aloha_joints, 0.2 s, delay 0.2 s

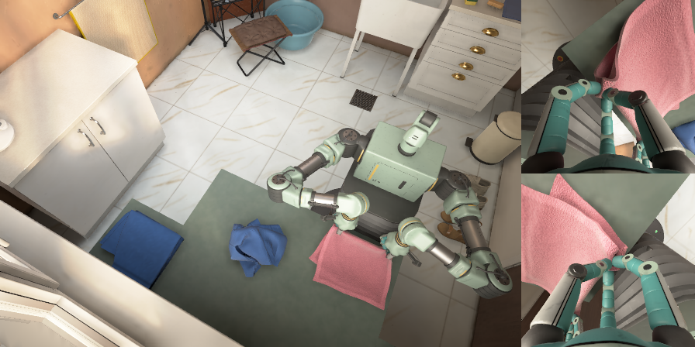R joints 93 29 -74 131 -121 126 59, 343 -95 919, 0 0 -100, -100 0 0, 5, tips 0 -2 145, 11 9 146, -14 9 143. L joints 96 32 -78 131 -117 120 60, 344 107 918, 0 -1 -100, 100 0 0, 9, tips 0 -2 142, 15 -12 143, -13 -10 143. Torso joints 245. Base. Camera 903 -171 2183, -44 -23 -87, -47 88 0
[1.681, 0.554, -1.364, 2.294, -2.046, 2.098, 1.048, 0.06, 0.000, -0.002, 0.142, 0.015, -0.012, 0.143, -0.013, -0.010, 0.143, 1.626, 0.499, -1.296, 2.280, -2.119, 2.205, 1.027, 0.04, 0.000, -0.002, 0.145, 0.011, 0.009, 0.146, -0.014, 0.009, 0.143, 0.245, 0.000, 0.000, 0.000]

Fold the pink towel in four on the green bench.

[1.799, 0.544, -1.296, 2.234, -1.933, 2.169, 0.993, 0.12, 0.000, -0.023, 0.127, -0.011, 0.007, 0.123, 0.012, 0.007, 0.124, 1.746, 0.487, -1.229, 2.220, -2.007, 2.271, 0.981, 0.19, 0.000, 0.024, 0.126, -0.022, -0.012, 0.117, 0.013, -0.007, 0.123, 0.245, 0.000, 0.000, 0.000]
